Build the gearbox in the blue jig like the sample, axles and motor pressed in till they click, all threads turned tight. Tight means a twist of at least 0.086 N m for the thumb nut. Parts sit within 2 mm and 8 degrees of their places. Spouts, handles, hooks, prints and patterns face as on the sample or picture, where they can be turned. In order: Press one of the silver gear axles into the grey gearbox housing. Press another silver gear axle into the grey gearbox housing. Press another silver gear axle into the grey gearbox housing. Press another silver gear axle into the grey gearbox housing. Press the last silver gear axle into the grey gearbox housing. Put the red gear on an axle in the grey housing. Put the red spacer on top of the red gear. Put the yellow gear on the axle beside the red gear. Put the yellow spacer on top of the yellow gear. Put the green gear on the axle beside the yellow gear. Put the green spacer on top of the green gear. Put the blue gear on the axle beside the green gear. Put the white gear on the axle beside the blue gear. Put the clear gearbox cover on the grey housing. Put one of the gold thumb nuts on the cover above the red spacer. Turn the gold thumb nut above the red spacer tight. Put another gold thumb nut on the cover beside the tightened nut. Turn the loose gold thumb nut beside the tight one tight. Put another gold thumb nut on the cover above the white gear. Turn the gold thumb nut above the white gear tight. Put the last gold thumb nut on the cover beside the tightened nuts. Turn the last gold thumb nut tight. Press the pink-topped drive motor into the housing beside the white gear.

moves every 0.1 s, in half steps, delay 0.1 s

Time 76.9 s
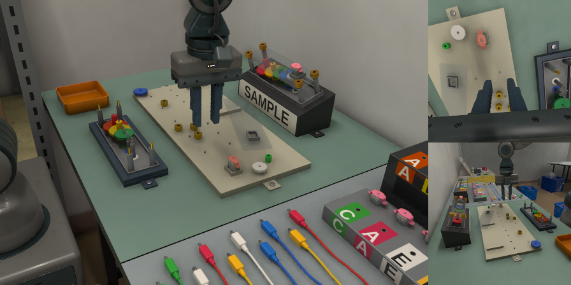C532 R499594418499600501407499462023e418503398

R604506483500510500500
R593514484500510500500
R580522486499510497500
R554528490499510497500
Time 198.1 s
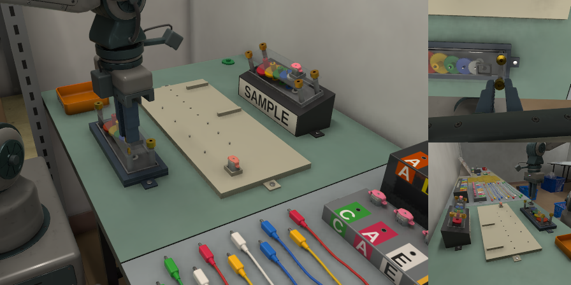C532 R465593402499600500560501420015e402516344

hold
hold
hold
R498506499e506504494
R498514499e513508487
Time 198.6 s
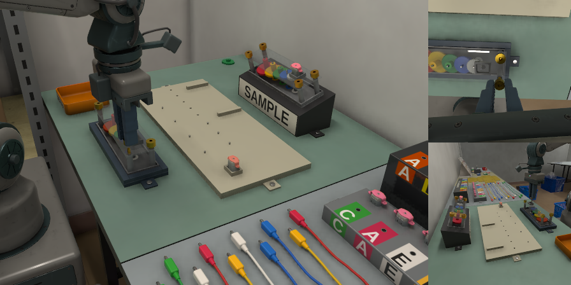C532 R465594402499600500560501420015e403518342

R499518497e516510484
R500514500e515510486
R500508500e511506493
Re505504497
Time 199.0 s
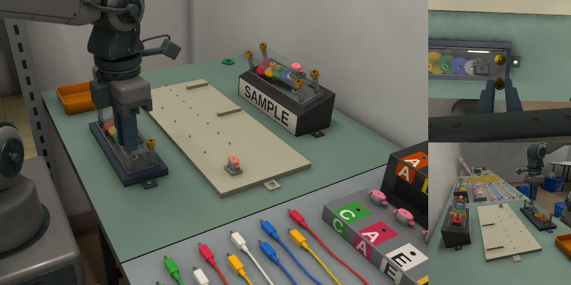C532 R464597402499600500560501420015e406520339

hold
hold
R500502500500550500500e495494509
R500500500500600500500
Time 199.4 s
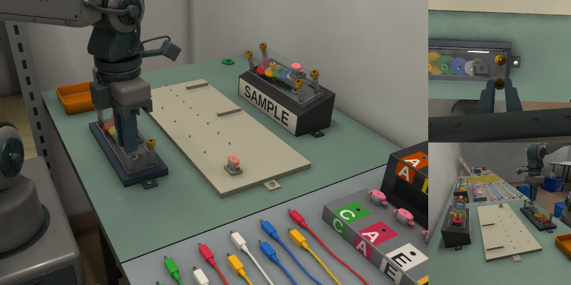C532 R464597402499600500560501420015e406520338

R500500500500624500500
R500500500500626500500
R500500500499626502500
R500500500499624502500
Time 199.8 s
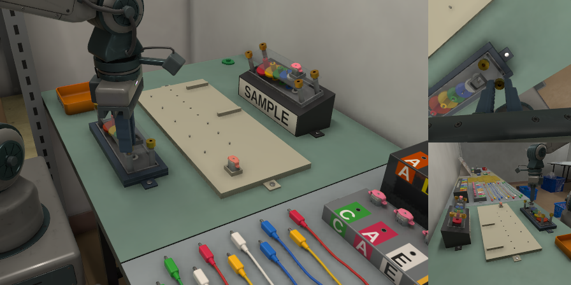C532 R464597402499600501486501401015e398513349

R502500501500624500500
R502502501498624499500
R500502500498624499500
R500502500500624500500e484490543
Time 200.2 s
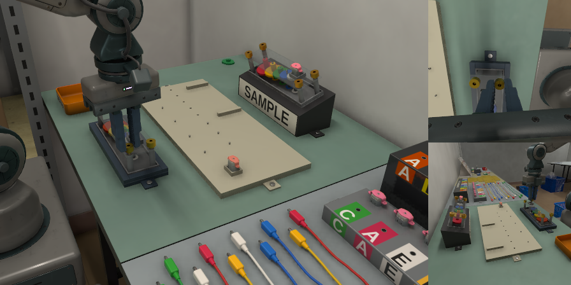C532 R464597402499600500414500449015e392508364

R500502500500624500500
R500502500500626500500
R500502500500626500500
R500502500500624500500
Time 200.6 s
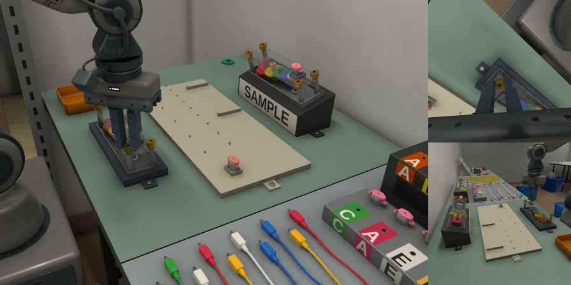C532 R465597402499600500407499536015e389506373

R500502500500624500500
R500502500500624500500
R500502500500624500500
R500502500500626500500
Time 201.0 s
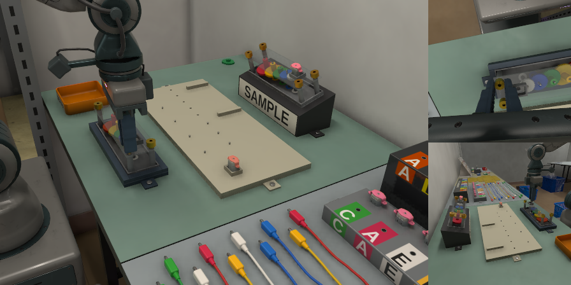C532 R465597402499600500470500595015e387504381

R500502500500626500500
R500502500500624500500
R500502500500624500500
R500502500500626500500
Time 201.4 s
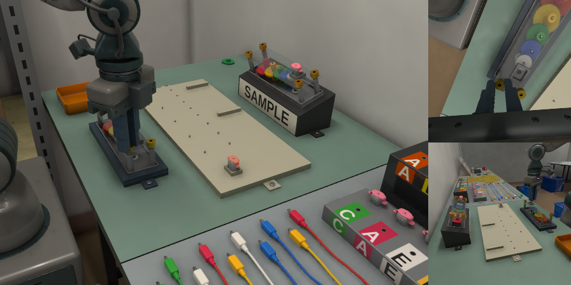C532 R465597402499600500556500583015e386504387

R500502500500626500500
R500502500500616500500
R500502500500574500500
R500502500500530500500
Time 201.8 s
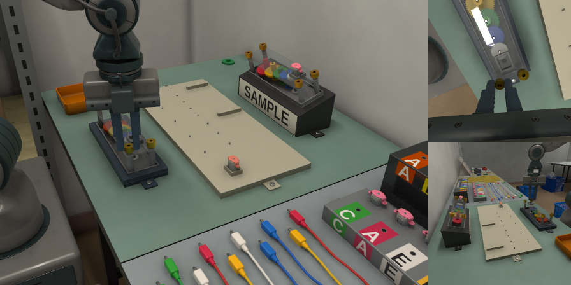C532 R465597402499600501599501510015e385504392

hold
hold
R500502500500498500510
R500502500500498500508
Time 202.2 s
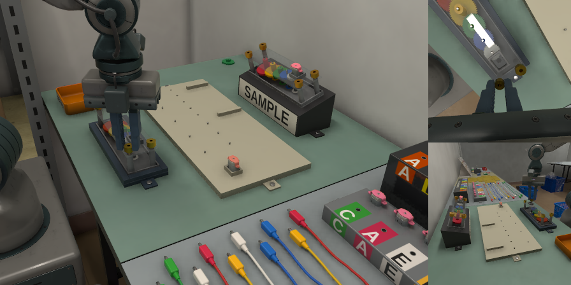C532 R465597402499600501600501496015e385504392

hold
hold
R500498500500492500500
R500496500500450500500
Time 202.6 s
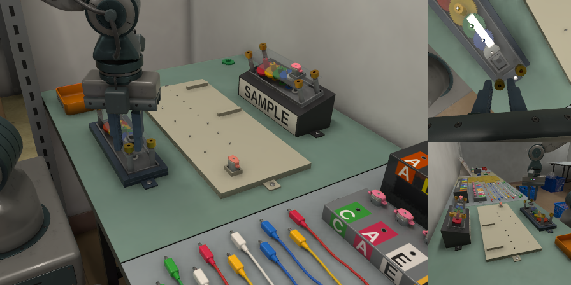C532 R465597402499600501600501497023e385504392

R499494502500404500500
R499496502500380500500
R502498501500374500500e504502468
R502500501500374500500
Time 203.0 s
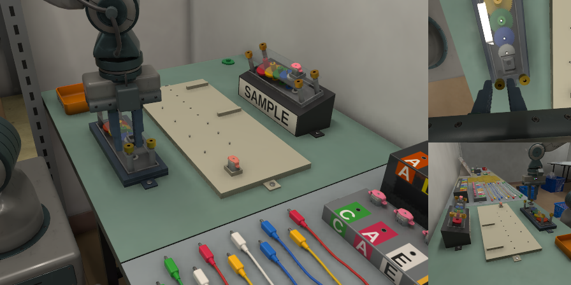C532 R465597402499600500586501550023e385504389

R500500500500374500500
R500500500500376500500
R500500500500376500500
R500500500500376500500
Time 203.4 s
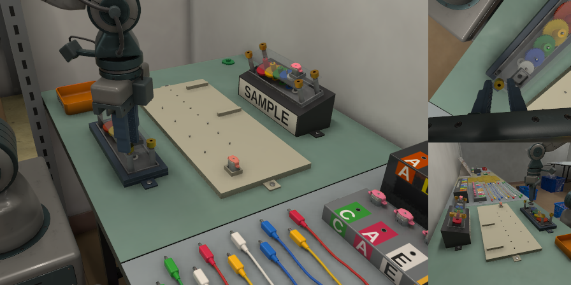C532 R465597402499600500503500600023e387505382

R498500499500374500500
R498500499500374500500
R500500500500374500500
R500500500500376500500e513506458
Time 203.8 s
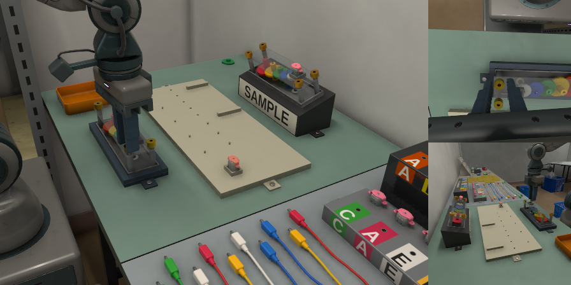C532 R464597402499600500431499573023e387505377

R500500500500376500500
R500500500500374500500
R500500500500374500500
R501500498500376500500
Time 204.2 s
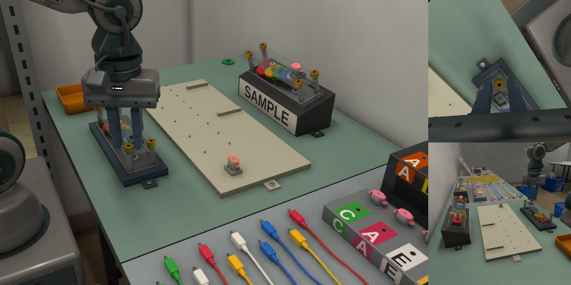C532 R464597402499600500400499492023e390507368

R501500498500376500500e523518440
R500500500500376500500
R500502500500374500500
R500502500500374500500
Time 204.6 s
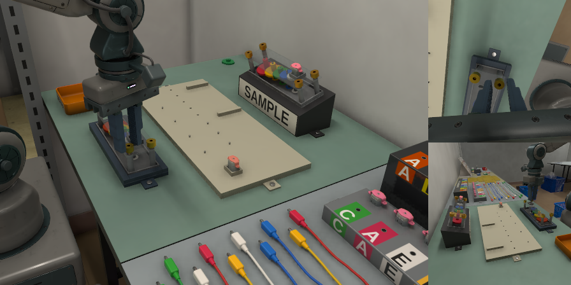C532 R465597402499600500444500417023e395510357

R502502501500384500500
R502500501500426500500
R500500500500470500492
hold
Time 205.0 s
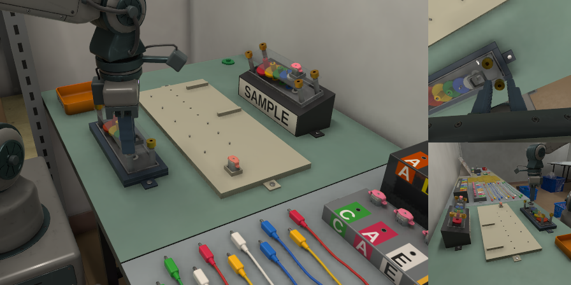C532 R465597402499600500517500402023e402516345

R500500500500502500493
hold
R500500500500508500493
R500500500500550500500
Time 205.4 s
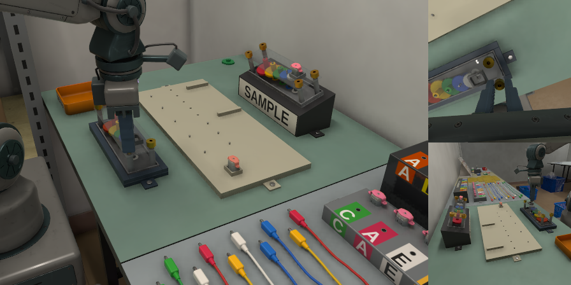C532 R465597402499600500519500402015e402516344

R500500500500596500500
R500500500500620500500
R500500500500624500500
R500500500500624500500
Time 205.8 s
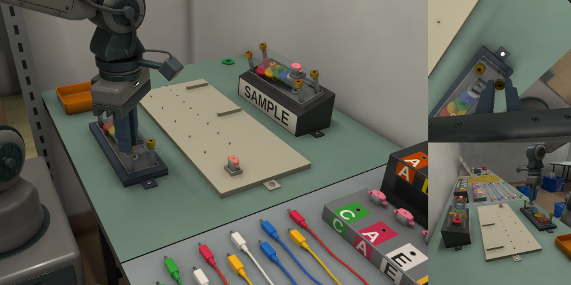C532 R465597402499600500464500407015e396511354

R500500500500626500500
R500500500500626500500
R500500500500624500500e484490543
R500500500500624500500
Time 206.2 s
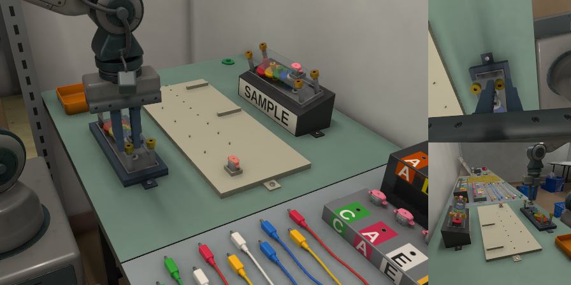C532 R465597402499600501404499470015e391507367

R500500500500624500500
R500500500500626500500
R500500500500626500500
R500500500499624502500
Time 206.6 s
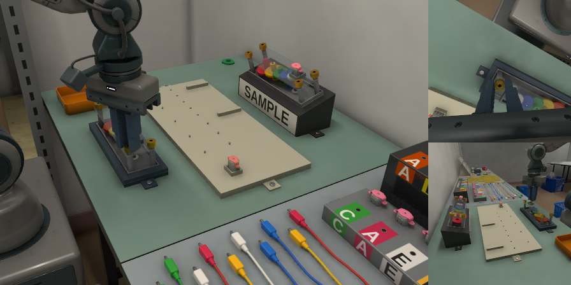C532 R465597402499600501417499556015e388505375

R500500500499624502500
R500500500500624500500
R500500500500626500500
R500500500500626500500
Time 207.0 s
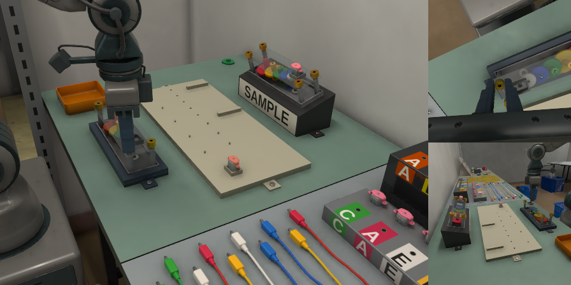C532 R465597402499600500492500600015e386504382

R500502500500626500500
R500502500500624500500
R500500500500624500500
R500500500500626500500
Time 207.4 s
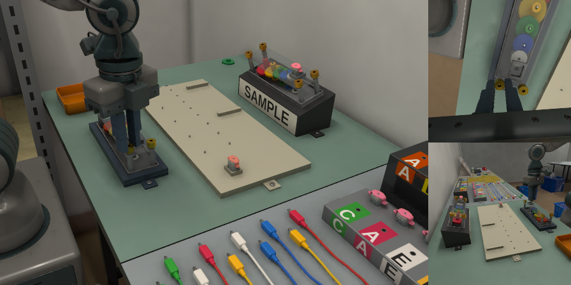C532 R465597402499600501573500569015e386504388

R500502500500618500500
R500502500500576500500
hold
hold
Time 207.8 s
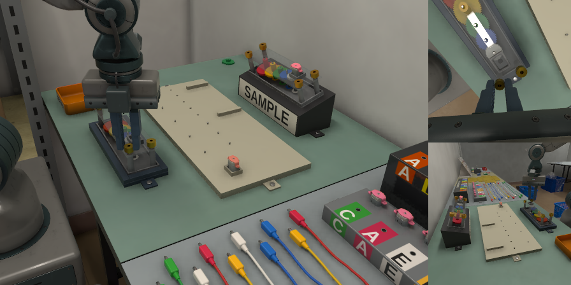C532 R465597402499600501600501499015e385504392

hold
R500500500500500500510
R500500500500500500508
hold
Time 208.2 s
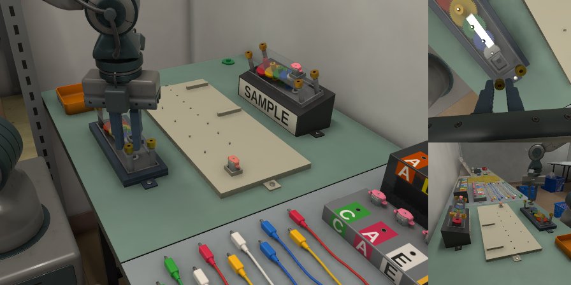C532 R465597402499600501600501496025e385504393

R500500500500498500500
R500500500500472500500
R500498500500424500500
R500496500500388500500e503500470
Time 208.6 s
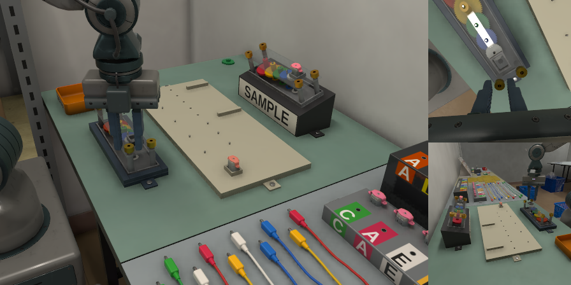C532 R465597402499600501599501510023e385504392

R500496500500376500500
R500498500500376500500
R500500500500376500500
R500500500500374500500
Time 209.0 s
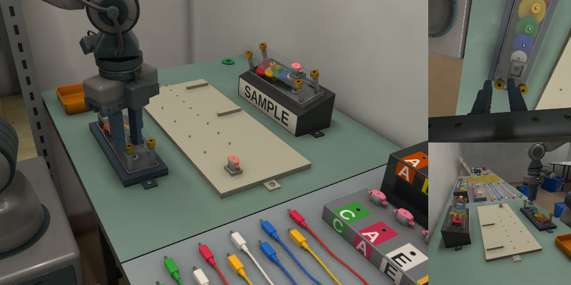C532 R465597402499600501556500583023e386504386

R500500500500374500500
R500500500500376500500
R500500500500376500500
R501500498500374500500
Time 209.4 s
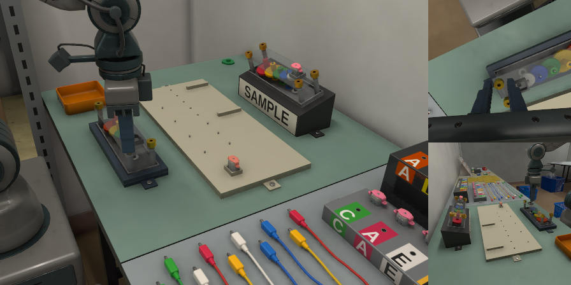C532 R465597402499600501470499595023e387504381

R500500500500374500500
R500500500500376500500e509506459
R500500500500376500500
R501500498500374500500
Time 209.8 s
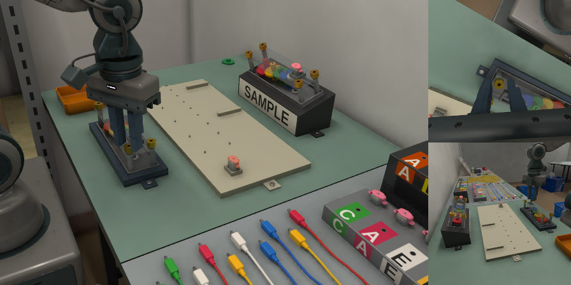C532 R465597402499600500407499536023e388505374

R500500500500374500500
R500500500501376498500
R500500500501376498500
R500500500500376500500e526520439
